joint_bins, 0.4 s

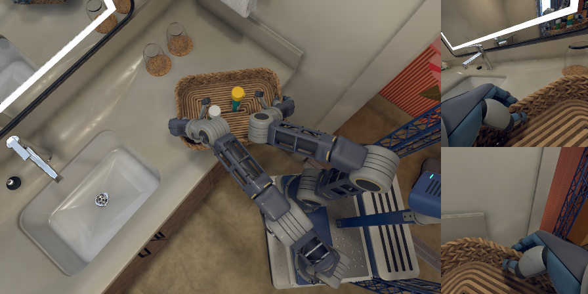R joints 22 -13 -11 124 125 -88 -7, 321 -430 943, 3 -69 -72, -100 -4 0, 6, tips 13 30 104, 17 49 105, 5 49 105, -10 48 103. L joints -37 34 24 60 -38 47 80, 670 -380 944, 2 -51 -86, -100 -3 0, 6, tips 13 -31 104, 17 -49 105, 4 -49 105, -11 -49 102. Torso joints 252. Camera 567 10 1934, -2 -28 -96, -100 9 0

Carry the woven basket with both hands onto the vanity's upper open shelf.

124 115 124 133 115 151 101 0 128 128 128 128 128 128 128 128 128 128 128 128 131 99 117 168 113 131 175 0 128 128 128 128 128 128 128 128 128 128 128 128 128
